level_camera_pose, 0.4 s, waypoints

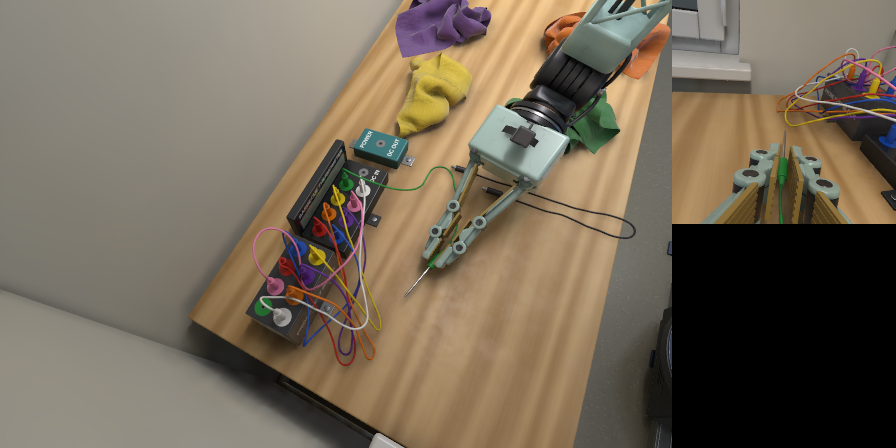R 91 573 251, -63 41 -66, -72 0 69, 10. Base. Camera 615, -13 87 48, 99 14 0
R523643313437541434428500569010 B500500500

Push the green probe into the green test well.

R523608313445542428417464542000
